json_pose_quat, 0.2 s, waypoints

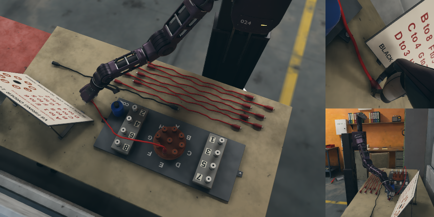R 365 -616 15, -19 -28 -94, 84 -55 0, 5, tips 13 26 104, 14 51 105, 5 37 58, -8 34 52, -17 33 47. Base. Camera 854 -160 1178, -40 -10 -91, -22 98 -1
{"arm": {"position": [0.365, -0.616, 0.015], "rotation": [0.079, 0.866, 0.470, -0.150], "gripper": 0.005, "thumb": [0.013, 0.026, 0.104], "index": [0.014, 0.051, 0.105], "middle": [0.005, 0.037, 0.058], "ring": [-0.008, 0.034, 0.052], "little": [-0.017, 0.033, 0.047]}, "base": [0.000, 0.000, 0.000]}

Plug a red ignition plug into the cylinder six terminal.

{"arm": {"position": [0.361, -0.615, 0.014], "rotation": [0.106, 0.826, 0.527, -0.168], "gripper": 0.000, "thumb": [0.013, 0.033, 0.102], "index": [0.015, 0.043, 0.103], "middle": [0.005, 0.037, 0.056], "ring": [-0.009, 0.034, 0.051], "little": [-0.017, 0.033, 0.046]}}
